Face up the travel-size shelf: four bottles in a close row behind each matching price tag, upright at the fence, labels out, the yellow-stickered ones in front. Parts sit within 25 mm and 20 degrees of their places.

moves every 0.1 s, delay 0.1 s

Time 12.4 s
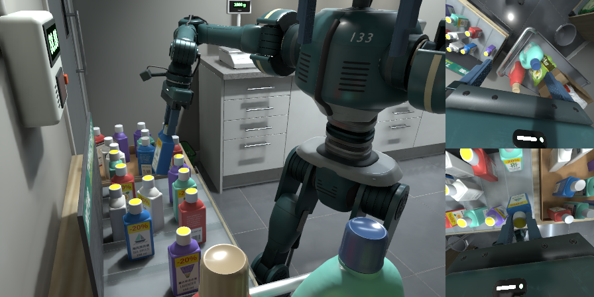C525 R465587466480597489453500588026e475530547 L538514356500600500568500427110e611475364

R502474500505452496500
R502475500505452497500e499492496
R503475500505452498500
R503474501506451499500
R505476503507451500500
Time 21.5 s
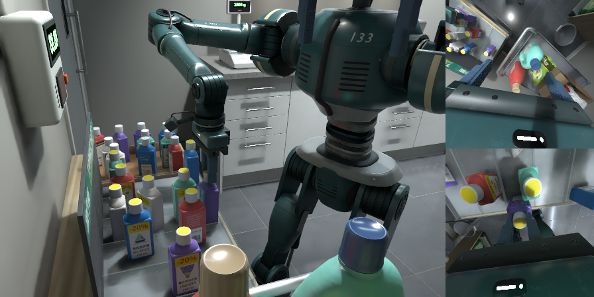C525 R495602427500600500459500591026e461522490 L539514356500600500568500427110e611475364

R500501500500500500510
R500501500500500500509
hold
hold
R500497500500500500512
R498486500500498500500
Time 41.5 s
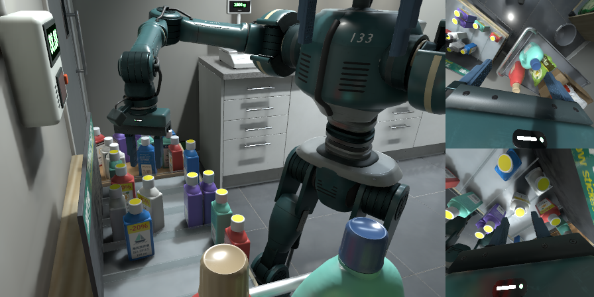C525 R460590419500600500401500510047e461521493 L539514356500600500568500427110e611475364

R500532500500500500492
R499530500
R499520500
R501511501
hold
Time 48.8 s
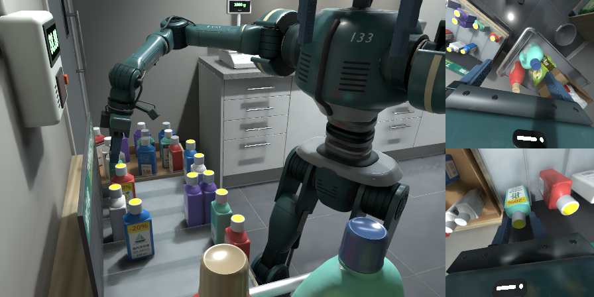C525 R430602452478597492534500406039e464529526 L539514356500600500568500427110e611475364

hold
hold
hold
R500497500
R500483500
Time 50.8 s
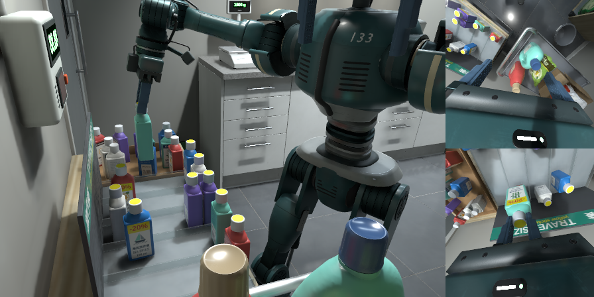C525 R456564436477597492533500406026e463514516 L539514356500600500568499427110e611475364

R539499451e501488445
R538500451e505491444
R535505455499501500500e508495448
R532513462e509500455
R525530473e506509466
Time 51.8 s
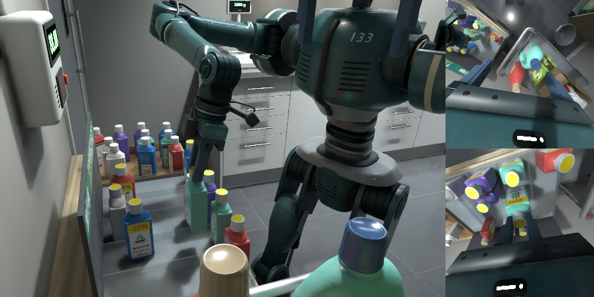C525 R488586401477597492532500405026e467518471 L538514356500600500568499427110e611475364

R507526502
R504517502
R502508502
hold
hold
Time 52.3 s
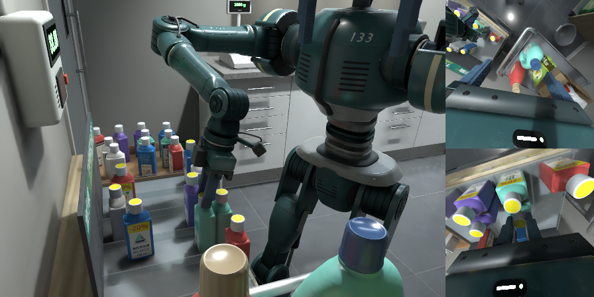C525 R493602402478597492532499405026e468525468 L538514356500600500568499427110e611475364

hold
R500500500500500500510
R500500500500500500509
hold
hold
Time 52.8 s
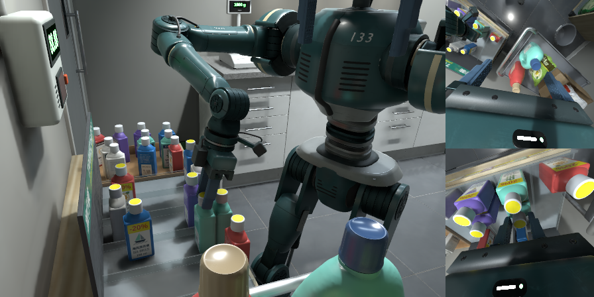C525 R493602402478597492532499405035e468525468 L539514356500600500568500427110e611475364

R498492500501500500512
R494477501
R480472503500500500500
R461481506
R447491508
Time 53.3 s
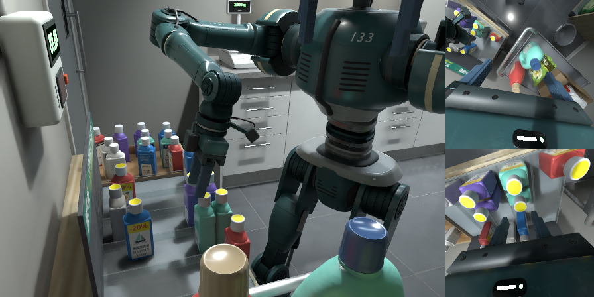C525 R486594403477597492532500405047e467521471 L539514356500600500568500427110e611475364

R439495508e492498526
R438495508
R441495508
R450497508
R463497506
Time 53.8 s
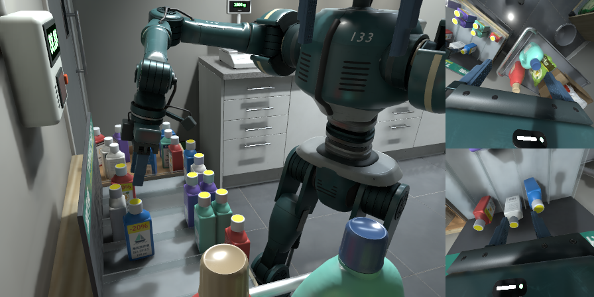C525 R457591406478597492532500405047e463521484 L539514356500600500568500427110e611475364

R476498504
R485499502
R491499501
R496499500
hold
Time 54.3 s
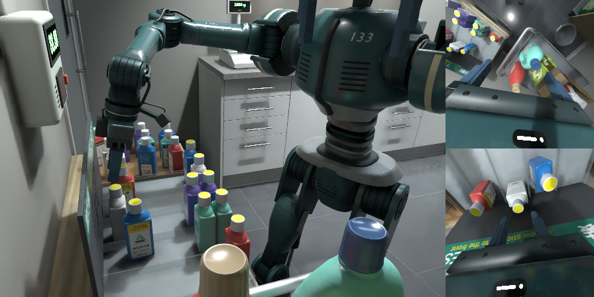C525 R443590408477597492532500405047e462522486 L539514356500600500568500427110e611475364

hold
R500517500
R500532500500500500492
R500531500
R500520499
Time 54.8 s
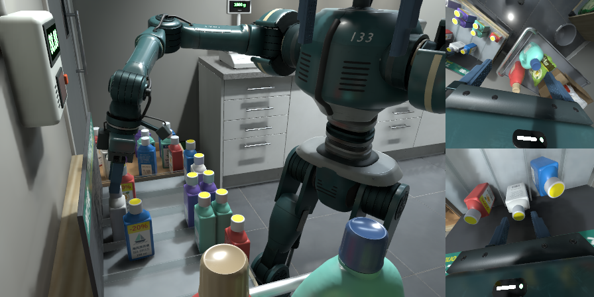C525 R443599408477597492532500405041e462525485 L539514356500600500568499427110e611475364

R500510500
hold
hold
R500500500500500500478
hold
hold
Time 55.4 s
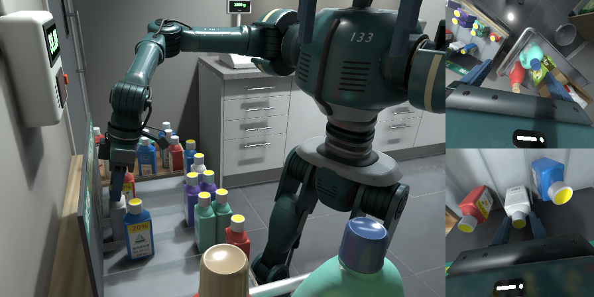C525 R443602408477597492532500405039e462528484 L539514356500600500568499427110e611475364

hold
hold
hold
R500497500
R500483500
R500469500
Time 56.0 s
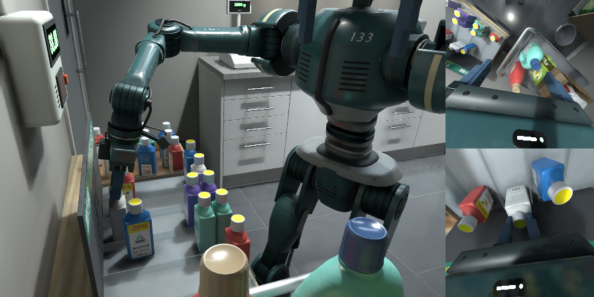C525 R443602408477597492532500405026e462528484 L539514356500600500568499427110e611475364

R501475500
hold
hold
hold
R507498505500515500500
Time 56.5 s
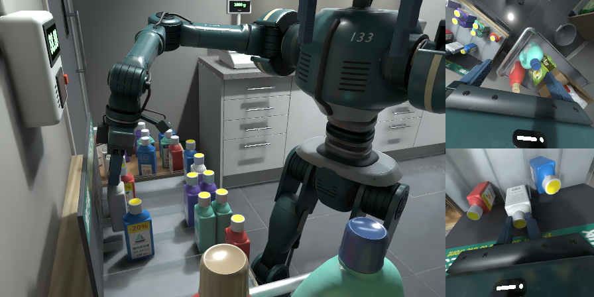C525 R443594408477597492532500405026e462524486 L538514356500600500568499427110e611475364

R514497511500530500500e502491497
R516498513500541500500
R516499514500549500500
R517499515500553500500
R517499515500552500500
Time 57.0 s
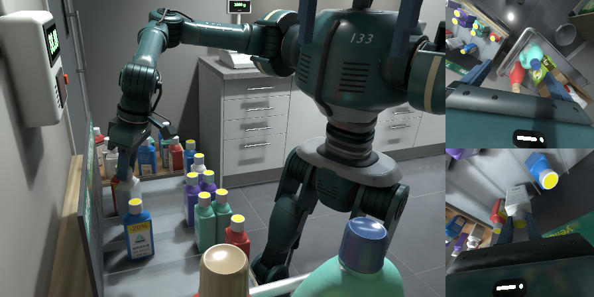C525 R450593414477597507473500404026e463522483 L539514356500600500568500427110e611475364

R516500515500553500500
R516500516500553500500
R516499516500553500500
R515499516500552500500e498498509
R514500516500552500500
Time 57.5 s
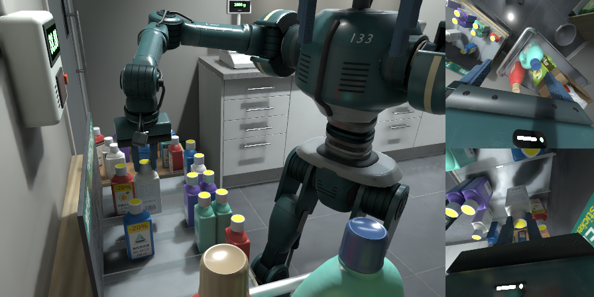C525 R459593422493597523404500471026e462523483 L538514356500600500568500427110e611475364

R513499517500553501500
R512499516500552500500
R512499515500553500500
R511500515500552500500
R511499516500548500500e500497533
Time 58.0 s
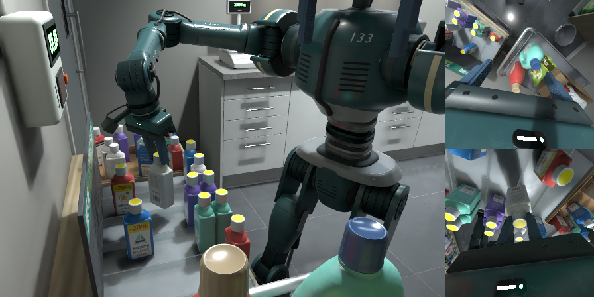C525 R466593431516597518424500565026e461523495 L538514356500600500568500427110e611475364

R514500523500533500500
R519503529500516500500
R520512525
R518521516
R512522508501500499500
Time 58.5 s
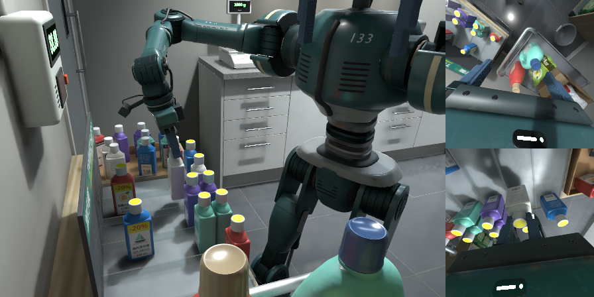C525 R474595444522597507467501594026e461524513 L539514356500600500568500427110e611475364

R506516503
R503508501
hold
R500500500
hold
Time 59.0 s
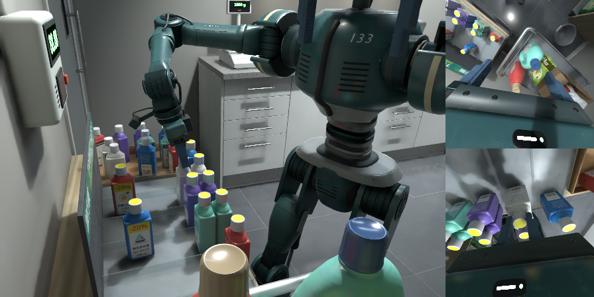C525 R478602446523597508467500594026e461526514 L539514356500600500568500427110e611475364

R500501500500500500510
R500501500500500500509
hold
hold
R499497500500500501512
R495484499499498502500
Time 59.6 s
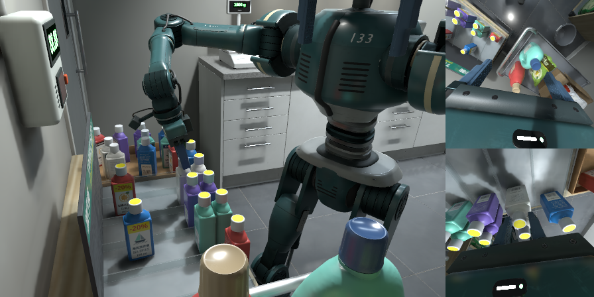C525 R478602446523597508467500594035e461527514 L539514356500600500568499427110e611475364

R487471496498493504500
R467475490495481510500
R447487484491470516500e500491495
R438492480487465518500e501494502
R439493479485464517500
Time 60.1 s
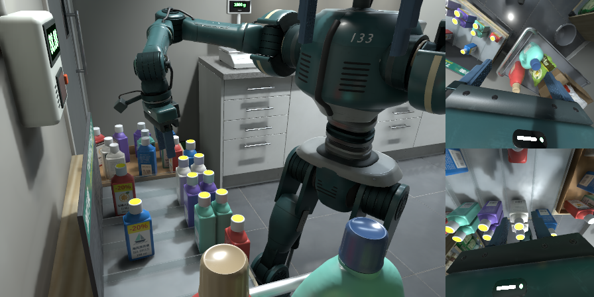C525 R464593442507600504443501582047e461522513 L539514356500600500568500427110e611475364

R453495483485469513500
R468496488487475510500
R479498492492485506500
R486499495
hold
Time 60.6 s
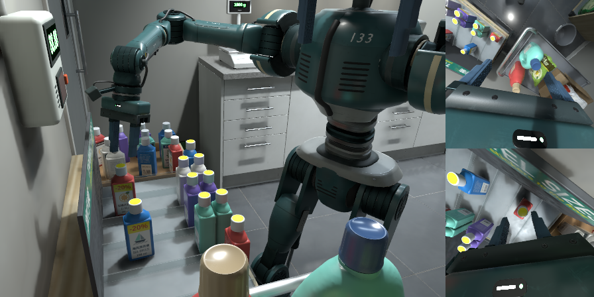C525 R442590433490597479410500544047e462524518 L539514356500600500568500427110e611475364

R498500499
hold
hold
R500516500
R500531500500500500492
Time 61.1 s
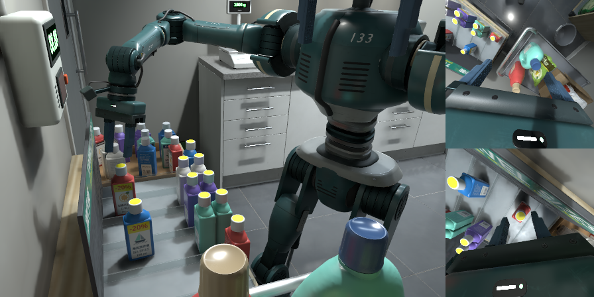C525 R440590432489597478409500543047e462524517 L539514356500600500568500427110e611475364

R500531500
R500521500
R501511500
hold
hold
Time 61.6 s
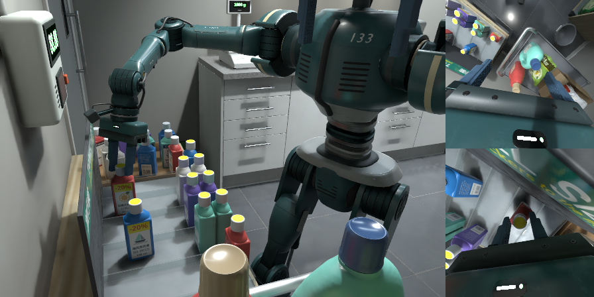C525 R440602432490597478409500542039e461529515 L539514356500600500568500427110e611475364

R500499500500500500478
hold
hold
hold
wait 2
R500497500
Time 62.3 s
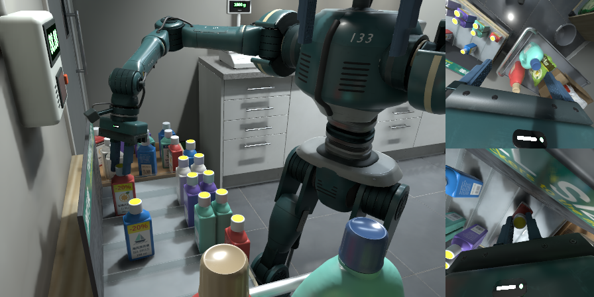C525 R440602432490597478409500542025e461529515 L539514356500600500568500427110e611475364

R500483500e501490502
R500469500
R500476500
R500491500
hold
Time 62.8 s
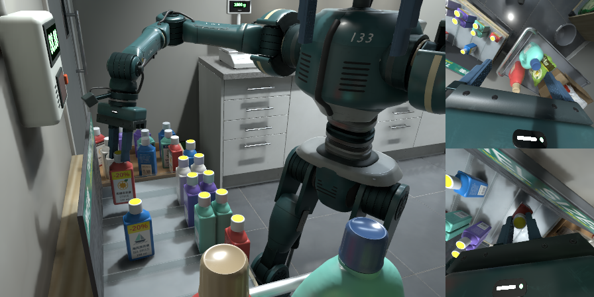C525 R440593432489597478409500542025e462525517 L539514356500600500568500427110e611475364

hold
R512486491500492500500
R524472482500482500500
R530464473500475500500
R531462468500470500500
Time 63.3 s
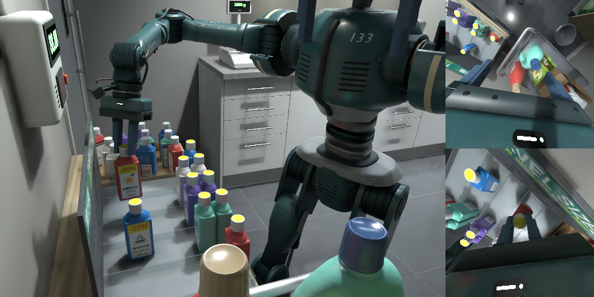C525 R446586427493597477403500526025e462523515 L539514356500600500568499427110e611475364

R530460465500468500500
R530461463500468500500
R531468459500468500500e502487458
R532477456500468500500e505489454
R533491454499468500500e507497450
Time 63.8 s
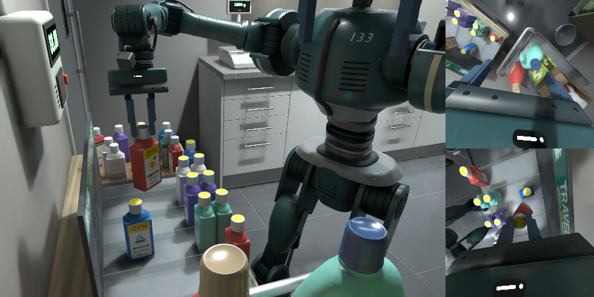C525 R462568409507597477404500472025e462516497 L539514356500600500568499427110e611475364

R534505455499468500500e510503448
R534521460500468500500
R533533466500468500500
R533539471499470500500
R535540475499474500500
